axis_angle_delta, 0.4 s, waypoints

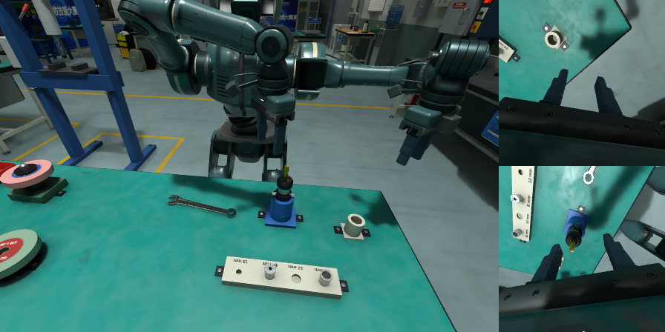R 385 101 251, 0 1 -100, -84 -54 0, 66. L 381 431 234, 0 0 -100, -55 84 -1, 44. Base. Camera 864 106 515, -81 -9 -58, -12 99 1

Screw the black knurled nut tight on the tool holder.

right position: -1.1 -8.8 0.3; rotation: -0.97 0.22 -0.12 0.3
left position: 0.0 0.0 0.0
base: 0.0 0.0 0.0
